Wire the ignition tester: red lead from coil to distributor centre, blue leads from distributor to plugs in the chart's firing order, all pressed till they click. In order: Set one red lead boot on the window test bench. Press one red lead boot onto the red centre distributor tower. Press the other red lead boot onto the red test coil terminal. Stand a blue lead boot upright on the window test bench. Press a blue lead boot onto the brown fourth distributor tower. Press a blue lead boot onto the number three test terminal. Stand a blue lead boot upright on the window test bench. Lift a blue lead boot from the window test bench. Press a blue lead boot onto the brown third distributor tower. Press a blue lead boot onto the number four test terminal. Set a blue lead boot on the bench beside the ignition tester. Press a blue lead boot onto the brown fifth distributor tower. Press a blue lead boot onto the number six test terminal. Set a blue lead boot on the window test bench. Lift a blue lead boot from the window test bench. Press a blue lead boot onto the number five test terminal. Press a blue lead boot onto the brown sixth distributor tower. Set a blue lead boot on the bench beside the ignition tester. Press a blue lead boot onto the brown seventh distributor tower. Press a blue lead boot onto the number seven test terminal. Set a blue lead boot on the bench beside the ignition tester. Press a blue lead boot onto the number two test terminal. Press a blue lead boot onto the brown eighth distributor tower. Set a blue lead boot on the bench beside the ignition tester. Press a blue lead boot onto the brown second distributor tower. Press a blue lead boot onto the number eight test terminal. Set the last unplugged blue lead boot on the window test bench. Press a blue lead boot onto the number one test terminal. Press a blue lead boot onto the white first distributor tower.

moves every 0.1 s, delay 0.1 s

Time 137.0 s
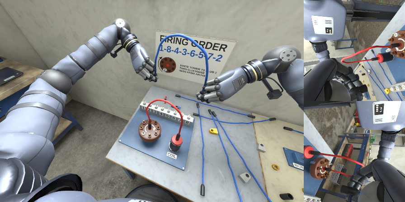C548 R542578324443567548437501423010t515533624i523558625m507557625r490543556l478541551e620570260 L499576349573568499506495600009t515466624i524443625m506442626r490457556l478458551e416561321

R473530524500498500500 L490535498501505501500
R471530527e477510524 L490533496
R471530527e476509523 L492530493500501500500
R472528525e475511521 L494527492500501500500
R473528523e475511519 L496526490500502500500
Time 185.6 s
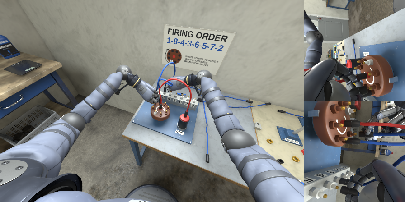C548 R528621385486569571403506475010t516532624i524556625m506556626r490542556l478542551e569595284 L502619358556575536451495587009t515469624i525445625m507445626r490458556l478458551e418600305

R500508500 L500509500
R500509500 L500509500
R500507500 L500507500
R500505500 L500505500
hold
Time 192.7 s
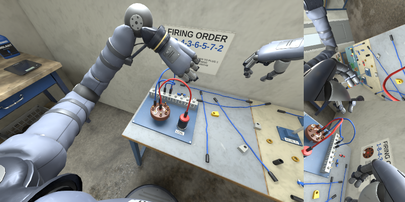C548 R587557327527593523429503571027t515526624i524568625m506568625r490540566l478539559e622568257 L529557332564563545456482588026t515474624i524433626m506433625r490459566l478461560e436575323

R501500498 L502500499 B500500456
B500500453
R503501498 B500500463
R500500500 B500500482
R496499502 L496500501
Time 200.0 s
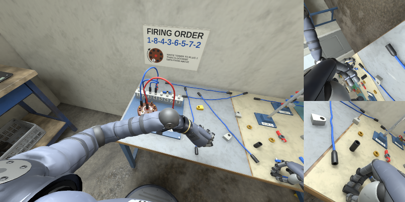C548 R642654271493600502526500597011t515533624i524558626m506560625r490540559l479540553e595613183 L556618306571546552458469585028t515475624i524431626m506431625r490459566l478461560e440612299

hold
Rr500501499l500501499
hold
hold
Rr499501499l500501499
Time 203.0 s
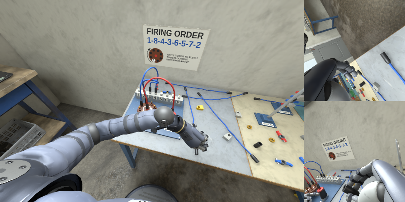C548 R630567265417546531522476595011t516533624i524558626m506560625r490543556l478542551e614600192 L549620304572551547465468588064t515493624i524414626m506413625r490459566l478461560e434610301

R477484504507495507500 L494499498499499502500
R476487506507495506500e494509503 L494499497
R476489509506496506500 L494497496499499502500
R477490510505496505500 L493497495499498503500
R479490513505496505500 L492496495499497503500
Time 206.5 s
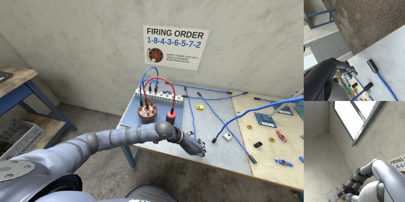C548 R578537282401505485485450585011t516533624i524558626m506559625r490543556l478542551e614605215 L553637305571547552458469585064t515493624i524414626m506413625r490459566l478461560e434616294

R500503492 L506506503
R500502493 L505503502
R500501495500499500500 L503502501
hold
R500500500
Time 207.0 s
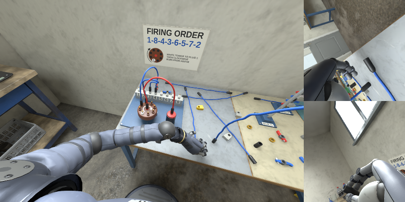C548 R578538279401505485484450585011t516533624i524558626m506559625r490543556l478542551e613606213 L556640306571547552458469585064t515493624i524414626m506413625r490459566l478461560e436616294

R500500500
hold
hold
hold
hold
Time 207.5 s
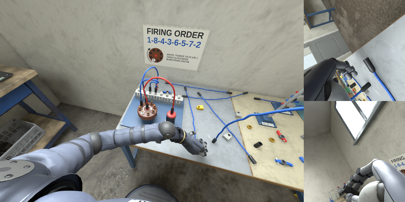C548 R579538278401505484484450585011t516533624i524558626m506559625r490543556l478542551e613606213 L556640306571547552458469585064t515493624i524414626m506413625r490459566l478461560e436616294

hold
hold
hold
hold
hold
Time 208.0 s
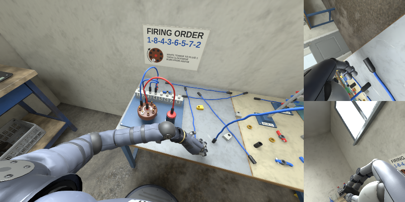C548 R579538278401505484484450585011t516533624i524558626m506559625r490543556l478542551e613606213 L556640306571547552458469585064t515493624i524414626m506413625r490459566l478461560e436616294

hold
hold
hold
hold
hold
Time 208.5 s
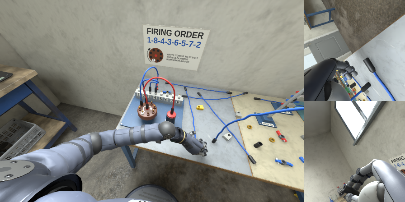C548 R579538278401505484484450585011t516533624i524558626m506559625r490543556l478542551e613606213 L556640306571547552458469585064t515493624i524414626m506413625r490459566l478461560e436616294

hold
hold
hold
hold
hold
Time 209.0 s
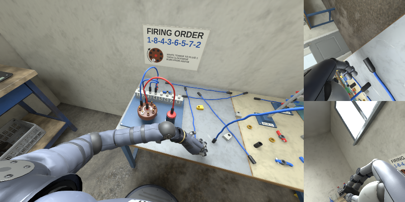C548 R579538278401505484484450585011t516533624i524558626m506559625r490543556l478542551e613606213 L556640306571547552458469585064t515493624i524414626m506413625r490459566l478461560e436616294

hold
hold
hold
hold
hold
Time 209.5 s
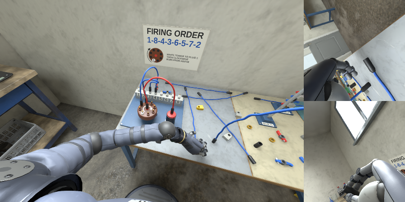C548 R579538278401505484484450585011t516533624i524558626m506559625r490543556l478542551e613606213 L556640306571547552458469585064t515493624i524414626m506413625r490459566l478461560e436616294

hold
hold
hold
hold
hold
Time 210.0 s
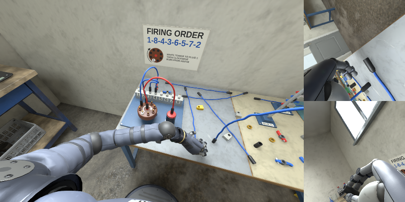C548 R579538278401505484484450585011t516533624i524558626m506559625r490543556l478542551e613606213 L556640306571547552458469585064t515493624i524414626m506413625r490459566l478461560e436616294

hold
hold
hold
hold
hold
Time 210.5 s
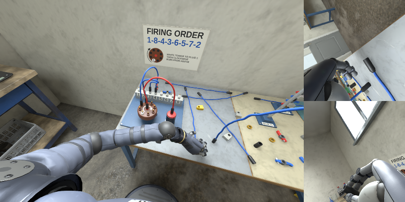C548 R579538278401505484484450585011t516533624i524558626m506559625r490543556l478542551e613606213 L556640306571547552458469585064t515493624i524414626m506413625r490459566l478461560e436616294

hold
hold
hold
hold
hold
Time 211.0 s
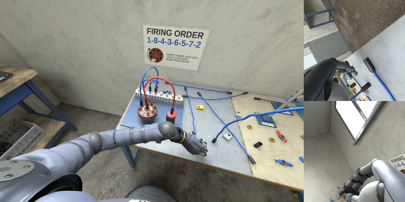C548 R579538278401505484484450585011t516533624i524558626m506559625r490543556l478542551e613606213 L556640306571547552458469585064t515493624i524414626m506413625r490459566l478461560e436616294

hold
hold
hold
hold
hold
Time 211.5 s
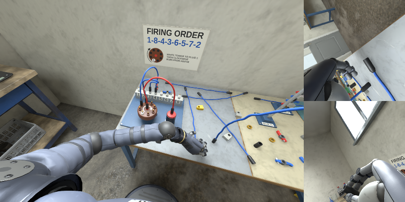C548 R579538278401505484484450585011t516533624i524558626m506559625r490543556l478542551e613606213 L556640306571547552458469585064t515493624i524414626m506413625r490459566l478461560e436616294

L505503501497499499500t500495500i500503500m500503500
L512506501494498499500t500487500i500511500m500512500
L520509501490496498500t500487500i500511500m500512500
L525510501486495497500t500489500i500511500m500512500
L526512501485494497500t501491499i499504499m500504499r500500499l501500499e525506491
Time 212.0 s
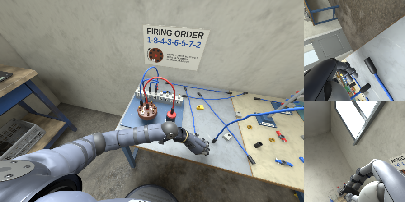C548 R579538278401505484484450585011t516533624i524558626m506559625r490543556l478542551e613606213 L562643306570551550454480586043t515482624i524424626m506424625r490459566l478461560e443618292

L526512502486494497500t500501500i500503500m500502500r500501500l501500500e526505490
L525511502487495498500t500496499i500504499m500503499e525503493
L524510504489496498500t501483496i499511498m500510498r500500498l500499498
L522508507493497498500t500495500i500502500m500502500r500499500l500499500
L520506509496499499500t500504501i500497501m500498501r500500501l500500501
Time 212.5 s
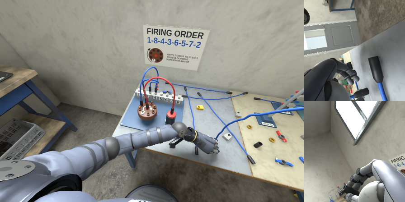C548 R579538278401505485484450585011t516533624i524558626m506559625r490543556l478542551e613606213 L575649307568559543445503584020t516469622i523434624m506433624r490460565l479461558e456619289

L515504509l500500501
Rt501523491i497486495 L510502507
L505501504
hold
hold
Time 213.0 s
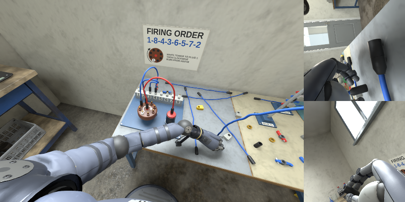C548 R579538278401505484484450585011t514533624i523558626m506559625r490543556l478542551e613606213 L582651311569560542445505583033t515477624i523429625m506429625r490460566l479460559e462617290

hold
Lt500495500i500505500m500504500
hold
Lt500495500i500505500m500505500
Lt500496500i500505500m500505500
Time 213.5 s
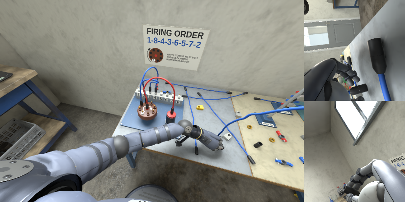C548 R579538278401505484484450585011t514533624i523558626m506559625r490543556l478542551e613606213 L582651311569560542445505583025t515473624i523433625m506432625r490460566l479460559e462617290

Lt500496500i500505500m500505500
Li500505500m500505500
Lt499496500i500506500m500505500
Lt499496500i500505500m500505500
Lt500496500i500506500m500505500
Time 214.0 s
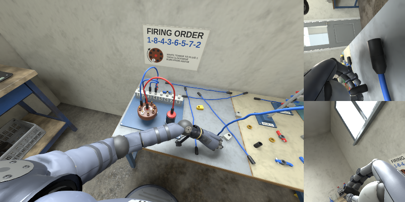C548 R579538278401505484484450585011t514533624i523558626m506559625r490543556l478542551e613606213 L582651311569560542445505583013t515468624i524440626m506440625r490460566l479460559e462617290

Lt500497499i500502499m500501499
Rt503523491 Lt501490497i499504498m500504498r500500498l500500498
Lt502483494i498507497m499506496r500500497
L500500500t502483494m499508496l501500497
Lt502483494i499509497m499509496r500500497
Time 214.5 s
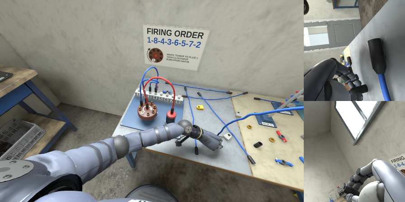C548 R579538278401505484484450585011t514533624i523558626m506559625r490543556l478542551e613606213 L582651311569560542445505583010t515467624i523442625m506441625r490460564l478460558e462617290

Lm500508497r500500497l501499498
Lr500500497l501500498
Li498509497r500500497l500500498
hold
Lr500499497l500500498
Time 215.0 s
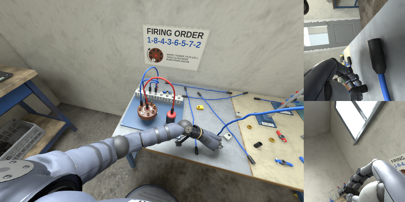C548 R579538278401505484484450585011t514533624i523558626m506559625r490543556l478542551e613606213 L582651311569560542445505583010t515466624i524442626m506441625r490460559l479460554e462617290

hold
hold
Lr500499498l500499498
hold
hold
Lr499499499l500499499
hold
hold
Rt504523491
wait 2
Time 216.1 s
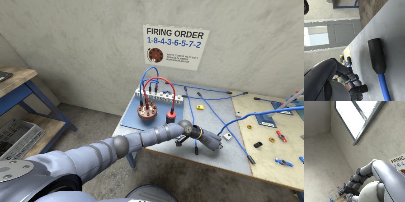C548 R579538278401505484484450585011t515533624i523558626m506559625r490543556l478542551e613606213 L582651311569560542445505583010t515466624i524442626m506441625r490458556l478458551e462617290

R497502501501499498500 L499496500
R493504502502498496500 L497491500500499500500
R489505502503496494500 L495485500
R487506502504495492500 L492482500
R485504502506494490500 L487478500
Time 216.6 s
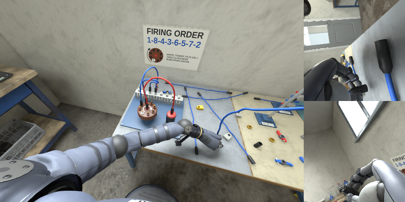C548 R575540279403512480477449583011t515533624i523558626m506559625r490543556l478542551e614605217 L580646311568560542444505583010t516466624i524442626m506441625r490458556l478458551e459617291

R483503500507493489500 L484476500501499500500
R482499498508492489500 L480477500
R483495496509493489500 L476479500500499501500
R484492493510493490500 L473481500500498501500
R485491492510493492500 L472482500501498500500
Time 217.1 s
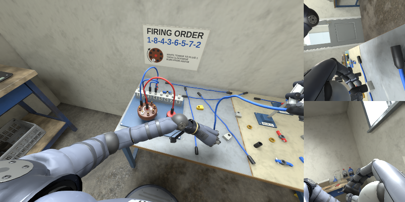C548 R567541278411535472456444570011t515533624i523558626m506559625r490543556l478542551e618599226 L570635311567560544443504582010t516466624i524442626m506441625r490458556l478458551e448616294

R486491491510493493500 L471485500501498500500
R487492491511493493500 L471486501501498501500
R487494491512493494500 L471488502
R488496491512493495500 L472489502501499501500
R488501491512493495500e499496512 L473490502500498501500
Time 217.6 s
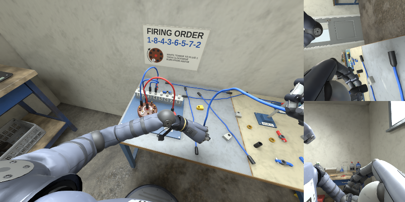C548 R560537273420552470440438551011t515533624i523558626m506559625r490543556l478542551e619595236 L554627312565560547440502580010t516466624i524442626m506441625r490458556l478458551e434615295

R488506491512493495500 L474491503
R488510491512493496500 L475492504501499501500e479497497
R487513492512492496500 L477493505501498501500
R487517493512492496500 L478493506
R488520494512493497500 L478494506501498500500
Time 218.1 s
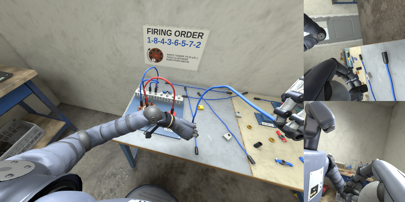C548 R554543269429565472429435527011t515533624i523558626m506559625r490543556l478542551e616597241 L540623314562560549438500578010t516466624i524442626m506441625r490458556l478458551e422613294

R488523494512493497500 L479495506501498501500
R488525493513492497500 L480495506
R488526495513492498500 L480494507500499501500
R487527496513492498500 L480495507501498501500
R486527497513493498500 L479495508t500483495r500499500
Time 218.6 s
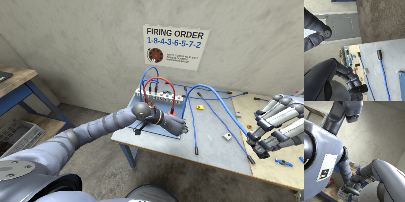C548 R547556266436574480424435501011t515533624i523558626m506559625r490543556l478542551e608606242 L529620317560561552435499576010t516466624i524442626m506441625r490458556l478458551e412609294

R485526498513493498500 L476495508501498501500
R483523501514493498500 L474494508500498501500
R481519504514494497500 L471493509500498501500
R479514508514495495500 L467492510501497501500
R477509512514496493500 L463490511501497501500
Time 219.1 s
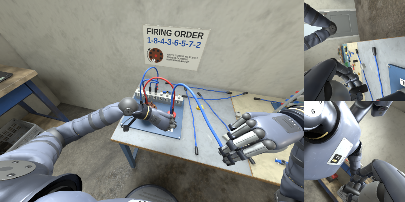C548 R539569267442581492423442476011t515533624i523558626m506559625r490543556l478542551e599612246 L515616322557561555433497574010t515466624i524442626m506441625r490457556l478458551e399602291

R475503517514498492500e501485526 L459489512501497501500
R473500520514499492500e504479529 L456488514501497501500
R473500522513500491500 L455487517501497502500
R472502524513500492500 L455486520501497502500
R472509524514500493500 L455487524501497502500
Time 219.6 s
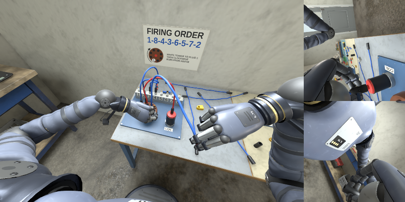C548 R525571278455589511416463461011t515533624i523558626m506559625r490543556l478542551e597603262 L492610330552562559429494570010t515466624i524442626m506441625r490457556l478458551e381587284

R473517522514499495500 L457488528501497502500
R475526520513497497500 L460489531501497501500
R476534519513496498500 L463490532501498501500
R476539519513495499500 L465492531501498502500
R476542519512495500500 L467493530501497502500
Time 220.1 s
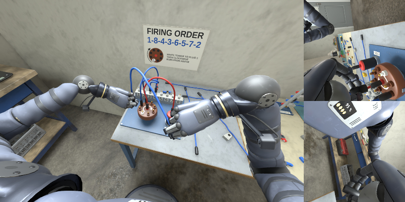C548 R511584290461587531416480449011t515533624i523558626m506559625r490543556l478542551e588608263 L470604346548562562426491566010t515466624i524442626m506441625r490457556l478458551e374578280

R476543519510495501500e484521483 L469496527501497502500
R476543520509496501500e483519485 L471498524501497502500
R475542522509496500500e484515489 L473499521500497502500
R474541523508497500500 L474499519500497501500
R473540524507497500500 L475501516501497502500t502482494i498510497m499509496
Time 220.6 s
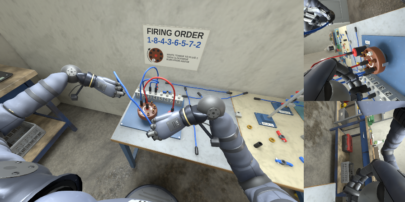C548 R498607302458580542421490439011t515533624i523558626m506559625r490543556l478542551e579617257 L454602360543563565423489562010t515466624i524442625m506441625r490457556l478458551e374576281

R473541523506497500500e493501502 L476503513500497502500
R475541523506498500500e494500504 L476504513500496502500
R478542523506499500500 L476505513500496502500
R479544519505499501500 L476507513500496502500
R481545517504499501500 L475508514500496502500
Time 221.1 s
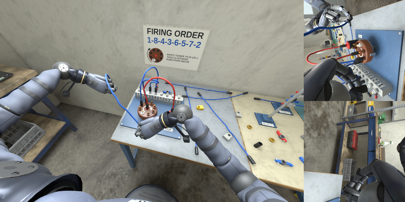C548 R484630315456575549424497435011t515533624i523558626m506559625r490543556l478542551e573619258 L440604368537564568419486557009t515466624i524442626m506441625r490457556l478458551e373575280

R486541513503499500500 L478509512500496502500
R490535510502499500500 L482508510500496502500
R494527506 L486506508500497501500
R497518503501500500500 L490504506500498501500
R499509502 L495502503
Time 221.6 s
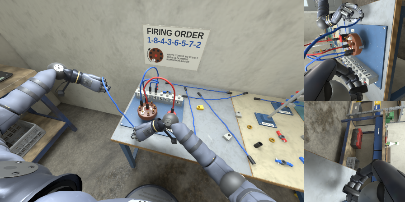C548 R478650321455573551425500434011t515533624i523558626m506559625r490543556l478542551e567621257 L429609374531565570416484552009t515467624i524442626m506441625r490457556l478458551e374576280

hold
R500500500
hold
Rt501518494i498490496m500493497
Rt500506498i500496499m500498499
Rt500499500i500501500m500501500
